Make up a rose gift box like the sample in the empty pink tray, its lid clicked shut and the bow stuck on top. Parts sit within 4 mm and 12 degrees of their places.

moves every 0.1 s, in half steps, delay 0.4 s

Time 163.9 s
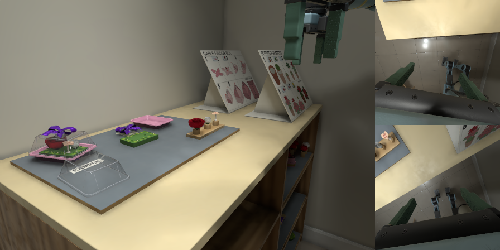C516 R588509438500600500579500562110e662467456 L549503351500600500579501562110e545459275

hold
R512488484
R529468460
R544454445
R546450440
R546450440e523464487
R544452440e524462484
R533464456
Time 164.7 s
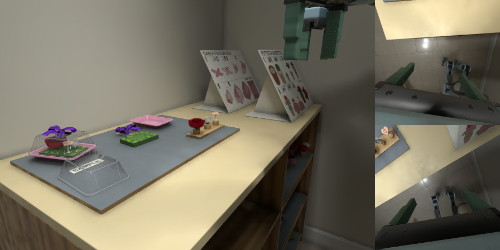C516 R594503431500600500579500562110e666464456 L548503351500600500579500562110e545459275

R517484480
hold
hold
R498500501
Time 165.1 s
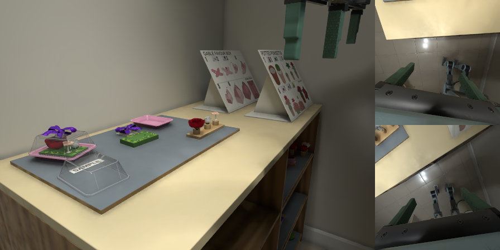C516 R603494419500600501579500562110e670456453 L549503351500600500579500562110e545459275

hold
B501500499
B509503492
B523507481
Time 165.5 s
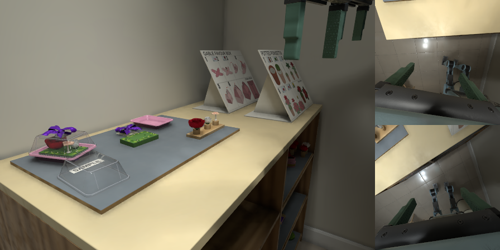C516 R603493419500600500579500562110e670456453 L549503351500600500579500562110e545459275

B538510468
B549512460
B555514455
B555514455
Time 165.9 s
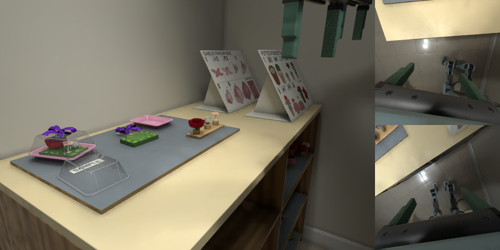C516 R603493422500600501580500560110e670456455 L546503355499600500580501560110e540459280

B549513458
B539510466
B525506478
B510502491
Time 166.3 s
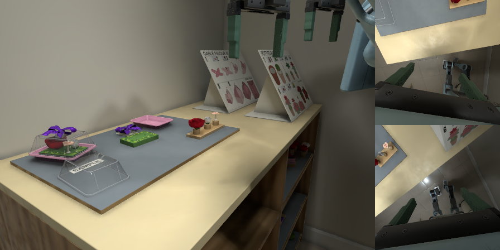C516 R595493445500600500587500549110e667456468 L530504386500600500587500549110e515459311

hold
hold
hold
hold
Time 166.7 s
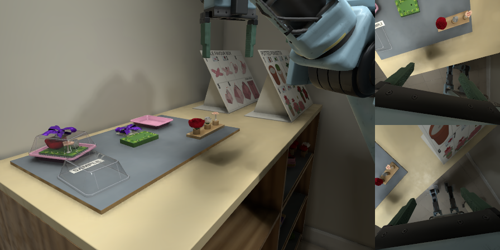C516 R593494458501600500591500542110e666456476 L524504404500600499590500543110e504459330

hold
hold
hold
L485504506500498500462
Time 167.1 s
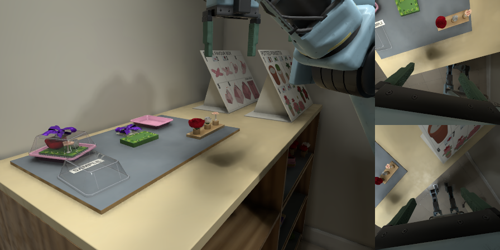C516 R593493456500600500590500543110e666456475 L525503402500600500590501543110e504459329

L468510512502492499500
L447518519502474499500
L429524525500456500500
L422528529500440500500
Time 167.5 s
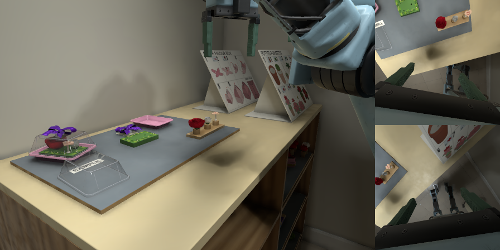C516 R594493456500600500590500543110e666456475 L523504403500600500590500544098e504460330

L422532529500430500500
L426534529500424500500
L432534526500422500500
L435536524500420500500
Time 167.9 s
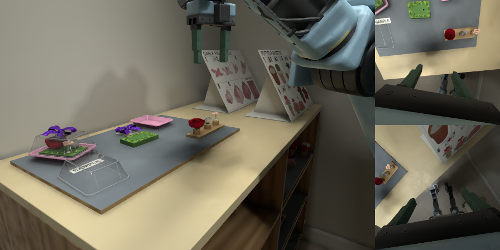C516 R593493456500600500590500543110e666456475 L508510409500600500568500573072e502462332

L435538524500420500500e504482530
L437540523500420500500e504482535
L440542523500418500500e499490538
L440548523500420500500
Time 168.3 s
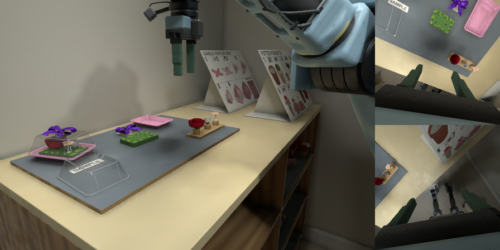C516 R593493456500600500590500543110e666456475 L494516413501600500523500597072e501460337

L440552523500422500500
L439560522500426500500
L441568522501432502500
L449576520501452502500
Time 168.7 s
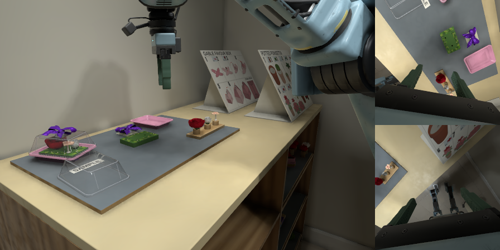C516 R593493456500600500590500543110e666456475 L479527419501600500457501590072e501458345

L458580515500474500500
L475566510500490500500
L490546503
L498522501
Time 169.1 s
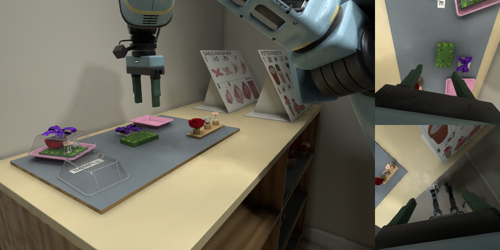C516 R593493456500600500590500543110e666456475 L468540423500600500424500566072e498461356

hold
hold
hold
hold
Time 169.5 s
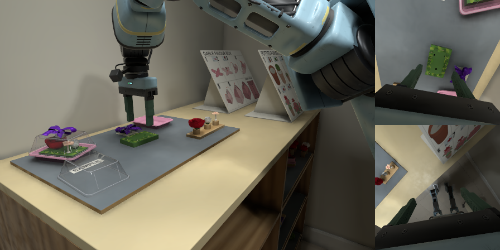C516 R593493456500600500590500543110e666456475 L465551424500600500422500562072e495465360

L496518493
L494534490
L495540491
L498536497
L500528500
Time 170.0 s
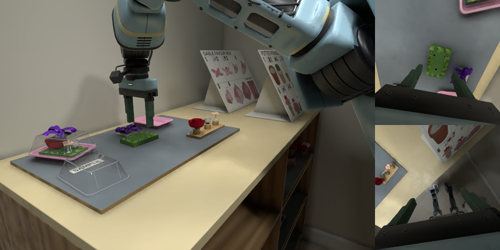C516 R594493456500600500590500543110e666456475 L465552423500600500422500562072e495466360

L501516502
hold
hold
L500500500500500500485
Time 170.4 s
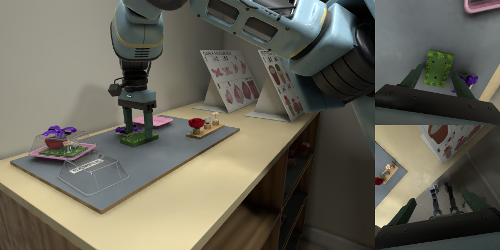C516 R593493456500600500590500543110e666456475 L464560422500600500422500562072e494469361

hold
hold
hold
hold
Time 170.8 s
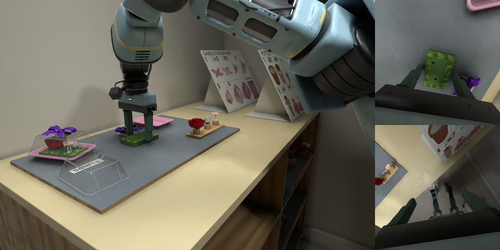C516 R593493456500600500590500543110e666456475 L464561422500600500422500562064e493469361

L500500500500500500497
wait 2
L500486500
L500472500
L500462500
L500462504500506500500
L503466529501536502500
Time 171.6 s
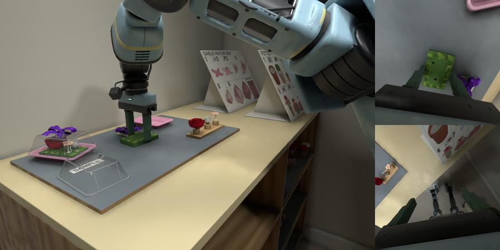C516 R593493456500600500590500543110e666456475 L464560422500600500422500562059e494469361

L506474554501568502500
L507482568500582500500
L508488569500584500500
L507492572501584502500
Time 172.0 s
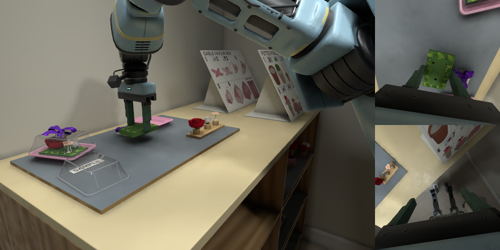C516 R593493456500600500590500543110e666456475 L464552425500600500429499571059e495467360

L507496572501582502500
L508498574500582500500
L507502577502580499500
L509506576503570501500
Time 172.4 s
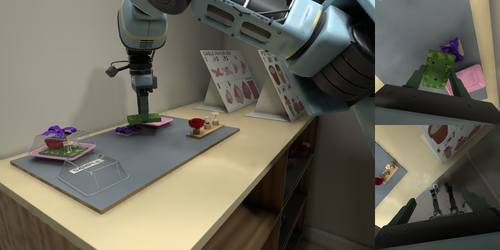C516 R593493456500600500590500543110e666456475 L466548442500600500491500600059e495470372

L508510569501556502500
L505514553501534502500e509534548
L503516533e500534528
L499510514500502500500e499522510
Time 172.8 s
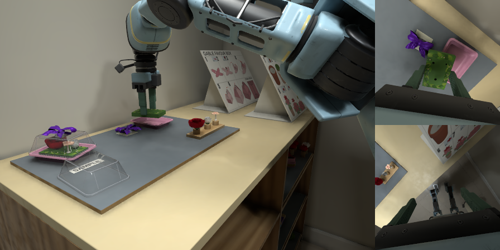C516 R593493457500600500590500543110e666456475 L467549456500600500540500592059e497475387

Le500508504
L501500502
hold
hold
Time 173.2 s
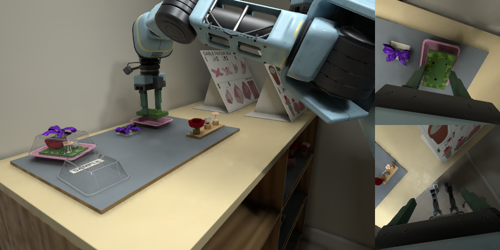C516 R593493456500600500590500543110e666456475 L468552464500600500554500584059e498482395

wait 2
L495510496
L492520493500498500500
L493528495
L497526499
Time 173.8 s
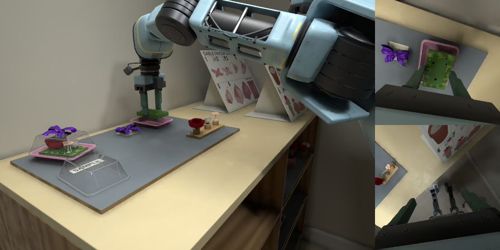C516 R593493456500600500590500543110e666456475 L468552464500600500554500584059e498482395

L501520502
L501512502
hold
L500502500500500500504
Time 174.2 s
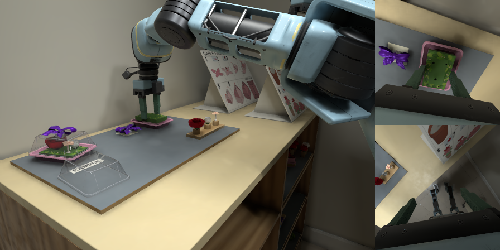C516 R593493456500600500590500543110e666456475 L467557463500600500553500585059e498484395

hold
hold
hold
hold
